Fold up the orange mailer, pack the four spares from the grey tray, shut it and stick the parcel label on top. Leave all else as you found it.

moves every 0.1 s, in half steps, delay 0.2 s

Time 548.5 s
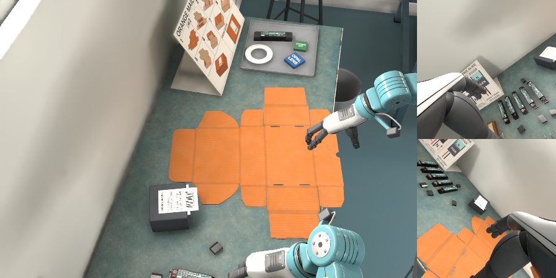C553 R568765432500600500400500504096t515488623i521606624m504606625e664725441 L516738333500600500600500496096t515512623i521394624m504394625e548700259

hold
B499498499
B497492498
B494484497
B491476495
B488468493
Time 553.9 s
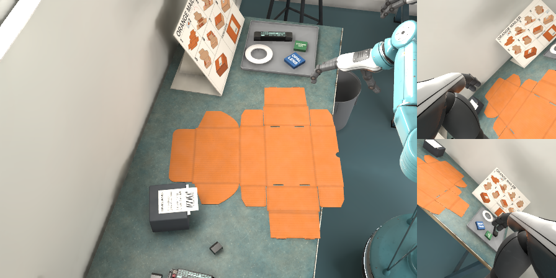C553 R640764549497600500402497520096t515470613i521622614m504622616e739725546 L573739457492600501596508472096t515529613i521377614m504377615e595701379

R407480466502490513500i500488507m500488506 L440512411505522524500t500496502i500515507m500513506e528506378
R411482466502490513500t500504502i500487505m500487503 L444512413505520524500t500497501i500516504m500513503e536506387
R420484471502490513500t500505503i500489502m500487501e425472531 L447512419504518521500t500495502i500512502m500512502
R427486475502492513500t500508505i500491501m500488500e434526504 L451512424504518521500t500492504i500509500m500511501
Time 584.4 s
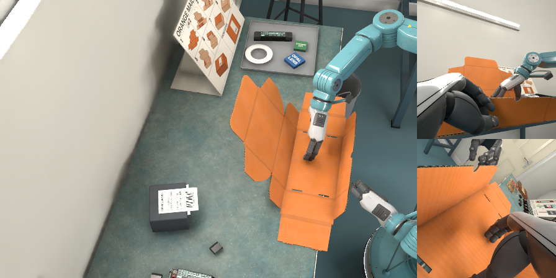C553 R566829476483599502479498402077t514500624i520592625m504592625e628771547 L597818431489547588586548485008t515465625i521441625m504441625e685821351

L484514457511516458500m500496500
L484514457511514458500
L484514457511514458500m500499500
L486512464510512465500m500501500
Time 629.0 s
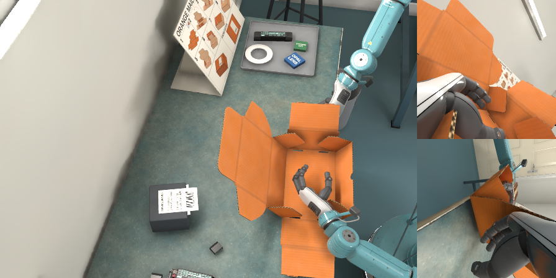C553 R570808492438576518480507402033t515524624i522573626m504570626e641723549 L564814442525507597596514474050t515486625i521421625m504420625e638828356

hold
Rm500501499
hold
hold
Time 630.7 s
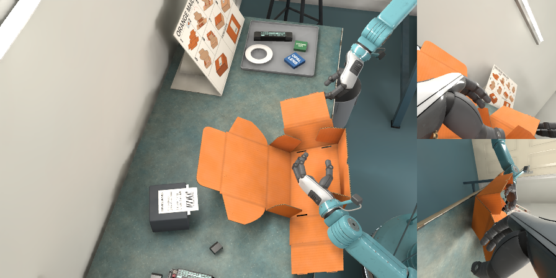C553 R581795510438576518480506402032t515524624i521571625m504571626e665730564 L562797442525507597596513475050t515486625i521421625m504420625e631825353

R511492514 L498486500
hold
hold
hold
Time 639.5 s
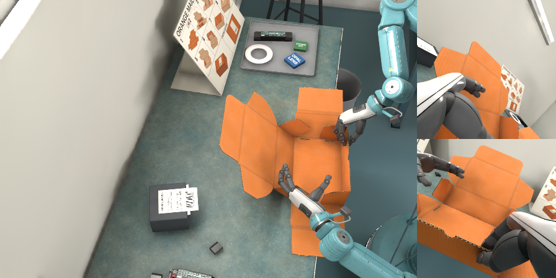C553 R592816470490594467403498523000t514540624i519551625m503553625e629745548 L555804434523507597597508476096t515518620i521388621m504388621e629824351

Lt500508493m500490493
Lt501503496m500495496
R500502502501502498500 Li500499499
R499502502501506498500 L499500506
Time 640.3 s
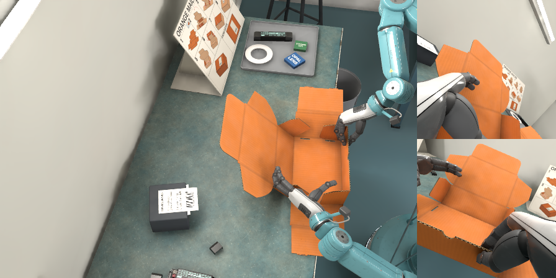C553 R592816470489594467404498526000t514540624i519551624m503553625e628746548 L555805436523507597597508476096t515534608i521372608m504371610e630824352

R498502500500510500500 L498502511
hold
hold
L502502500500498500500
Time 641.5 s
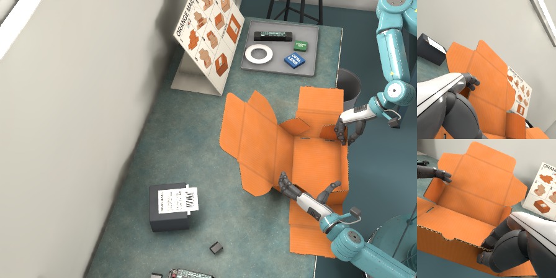C553 R591816470487594468406498533000t513540624i519550624m500554626e626746546 L559811436513507599599510486096t516532610i521373610m504373611e639827352

L508500500501502504500t500493505i500509507m500498499
L508500500501502504500t500493504i500504501m500503501
Ri500485493 L507500503501500504500t500488505i500508502m500509504
L507500503t501478507i500514504m500513505
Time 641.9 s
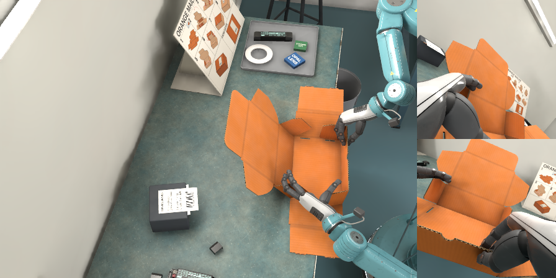C553 R591816471487594468406498533000t513540624i520550624m501554626e626746546 L561810436514507599598512485096t515525616i521382616m504373611e640827352

L509502502500500502500t501480506m500510504
L508502500500500502500t500483504i499510504m500508504
L508502500500500502500t500488502i500507503m500506504
L506502501500500502500t500491501i500507503m499506504
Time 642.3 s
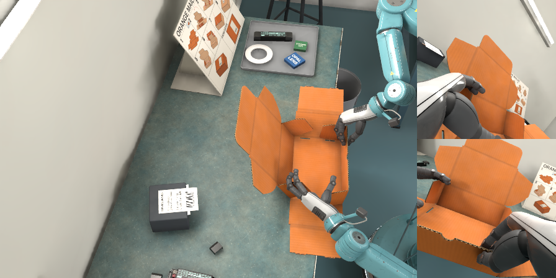C553 R591816471487594468406498533000t513540624i519550624m501554626e626746546 L563810436514508599598515485096t516503624i521396620m505386617e642827352

L507504503t500485500i500517506m499516507
R498502500 L507504503t500487501i500514506
R496502501 L506506501i500510504m499511504
L506506501t500481497i500519498m499518500
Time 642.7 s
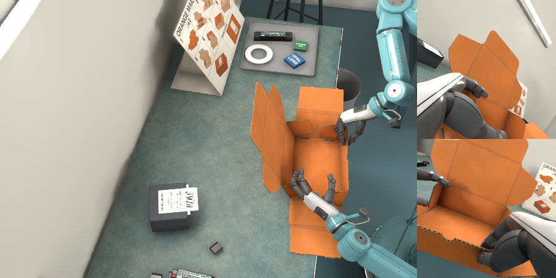C553 R591816471487594468406498533000t513540624i519551624m501554626e627746546 L564811436513508599598516486068t516487626i521409626m505397624e643828352

R496502501 L504508501m499516499
L505510503t501480492i500521493m499523497
R496502501 L507512503t500485494i500516495m499521498
Rt508530485i500485493m504485492 L507514504501502496500t499499499i500505499m499513500
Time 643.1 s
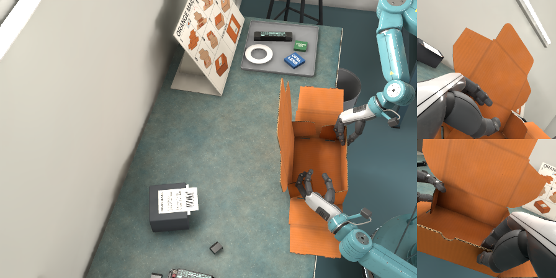C553 R591816471487594468406498533000t513540624i519551624m501554626e627746546 L565811436513508599598517486028t517466623i521430626m505416625e644828352

L505516505t497511503i500495502m499503501
R498502499 L503520503t497515504i500491502m499497501
Ri496486493m499484491 Lt497514503i500493501
Lt496511502i500495501m499497501
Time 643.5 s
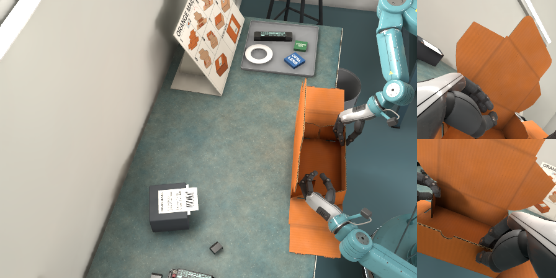C553 R590816471487594468406498533000t516540624i524550625m507553626e627746546 L566812437514508599598516485012t519461621i521436624m505431624e645828352

Lt496509502i500496501
Lt496508501
Li500498500m499498500
Lt496506500i500498500
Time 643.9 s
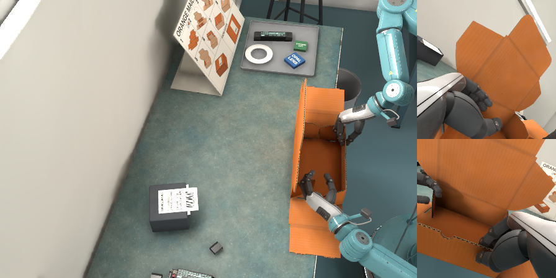C553 R590816471487594468406498533000t515540624i524550625m505553626e627746546 L566812437515509599598516484028t519472624i521430625m506429625e644828351

hold
Rt506527487i496487493m500486492 Lt496505500
Rt503513496i498495498m500493497 L502518501
Rt499500500i499500500m499500500 L502520501
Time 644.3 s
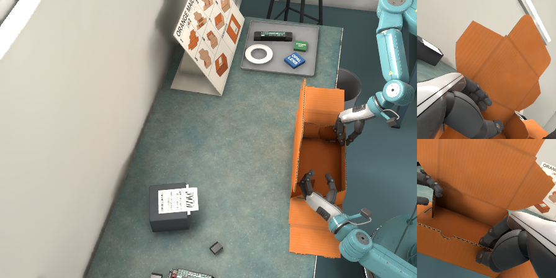C553 R590816471487594468406498533000t515540624i524550625m505553626e627746546 L566812437515509599598516484032t519475624i521428625m506428625e644828351

Rt500499500i498501500m499501500 L502522501m498498500
Rt500499500i500502500m500502500 L500524502t496504500
Rt501498500i500502500m500502500
Rt501497500i501504500m500504500 L502524501
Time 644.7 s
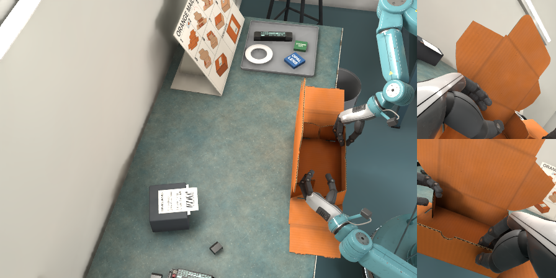C553 R590816471487594468406498533001t514538624i525552625m504555626e627746546 L566812436515509599597516484033t520475624i521427625m506428625e644828351

R496474499t501491500i500511500m500509499e504474499
R494440499500500502500t500493500i499511500e513450501
R496442499t500495500e515482511
Ri497503500e508536519
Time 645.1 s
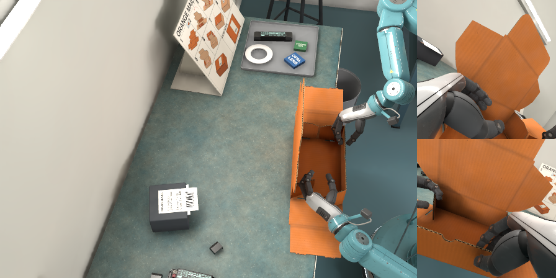C553 R590812471486594468406498533014t515532624i525560625m505562625e627745546 L566812436515509599597516484033t521476624i521427625m506427625e644828351

R496496501e505570519 L501524504
Re504580516
Re505580511
Re506580507
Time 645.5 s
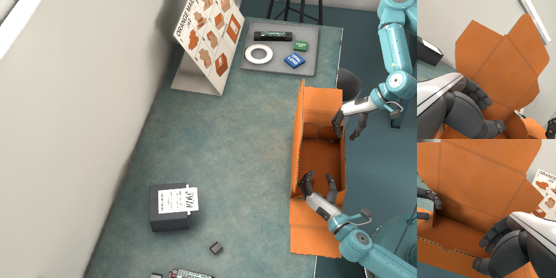C553 R590806471486594468406497533021t515529624i522565625m505565625e629749549 L566812436515509598597516484033t521476624i521427625m506427625e644828351

Re506578501
Re509580496
Re510580491
Re511578485
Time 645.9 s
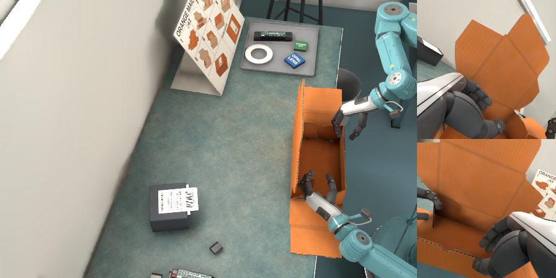C553 R590806471486594468406497533021t515529624i522565625m505565625e630765550 L566812436515509599597516484033t521476624i521427625m506427625e644828351

Re510578481
Re513578474
Re514576470
Re514574464
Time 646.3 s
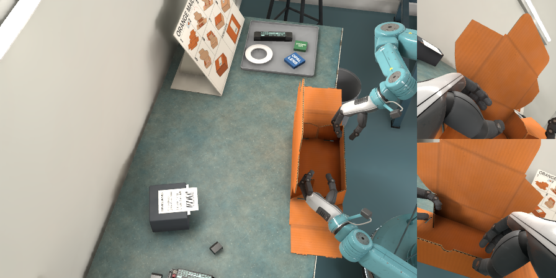C553 R590806471486594468406497533021t515529624i522565625m505565625e632782547 L566812436515509599597516484033t521476624i521427625m506427625e644828351

Re515574458
Re518572453
Re518568446
Re519564442
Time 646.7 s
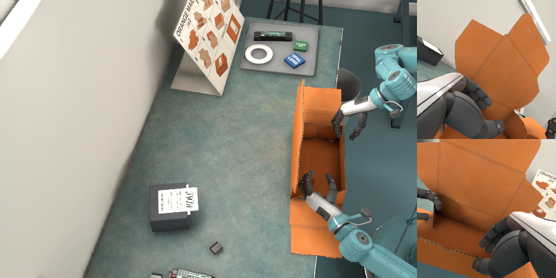C553 R590806471486594468406497533021t515529624i522565625m505565625e635798540 L566812436515509599597516484034t521476624i521427625m506427625e644828351

Rt500501500i499501500e520560438
R481498508501496514500t500502500e530542468
R456490521504488534500t500506499i500498500m500498500e544518523
R446490541505482546500t500501500i500501500m499500500
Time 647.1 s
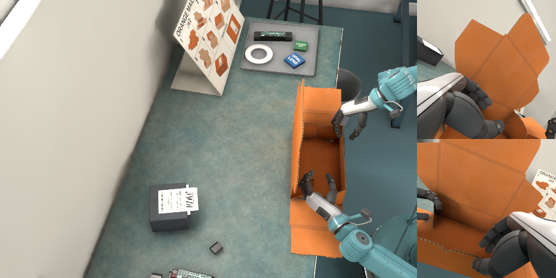C553 R589806471485594468406496533021t515529624i521565625m505565625e640812528 L566812436514509599597516484034t521476624i521427625m506427625e644828351

R452496558504480552500t500504499i500498500m500498500
R475500578502482553500t500497500i500499500m499500500
R499502593502482553500
R525504591503484547500e664442587
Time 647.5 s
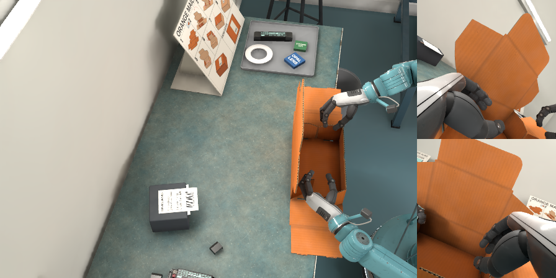C553 R579804481459585468409464520016t516533624i521564625m504564625e654814538 L566812436514509599597516484034t521476624i521427625m506427625e644828351

R544506576503486540500e649426568
R554508557502486534500m501500500e633428541
R565514532501486531500e624460502
R573518512500486529500e624502459
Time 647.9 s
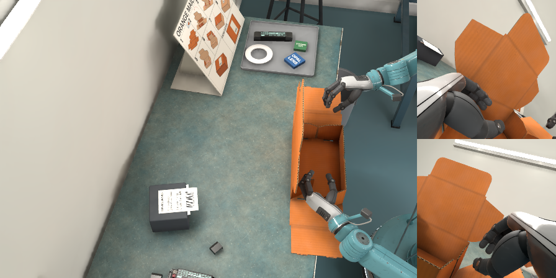C553 R584804499437569464424436510019t515530624i521564625m503564625e686803556 L566812436515509599597516484034t521476624i521427625m506427625e644828351

R580522498500488529500e627532419
R587528484503488532500
R578534482505486538500
R547540510502484545500
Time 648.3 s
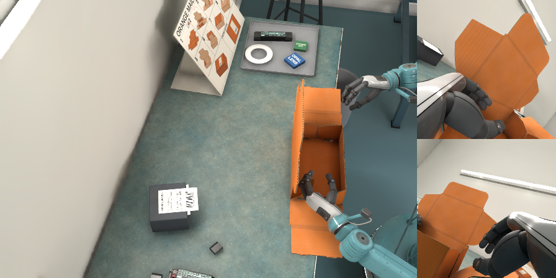C553 R600807501427555459439421502019t515530624i521564625m504564625e713801549 L566812436514509599597516484034t521476624i521427625m506427625e644828351

R519546537501480549500
R505546550502478553500
R496544552502480551500
R477538551502482543500
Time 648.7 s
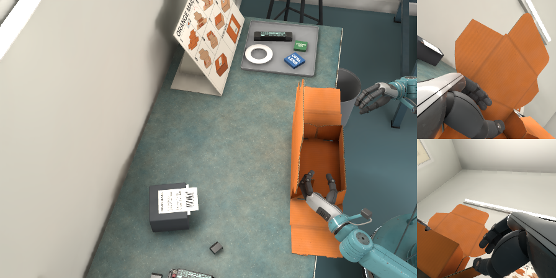C553 R609815504418530451469405493019t515530624i521564625m504564625e725812524 L566812436514509599597516484034t521476624i521427625m506427625e644828351

R457528545501486531500
R441516536500492516500
R435508528
R434504524
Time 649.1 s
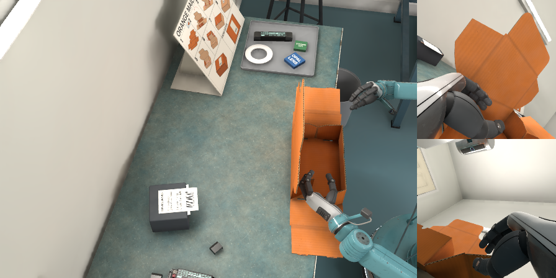C553 R604821514419508442498401490019t515530624i521564625m504564625e707823524 L566812436514509599598516484034t521476624i521427625m506427625e644828351

R445502521
R470502511
hold
hold
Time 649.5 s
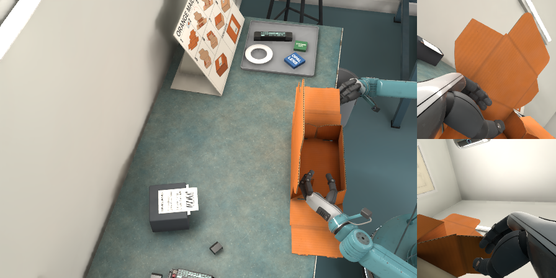C553 R592822518419507441499400490019t515530624i521564625m504564625e693825528 L566812436514509599598516484034t521476624i521427625m506427625e644828351

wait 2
R496502501
R496502499
R496502499
hold
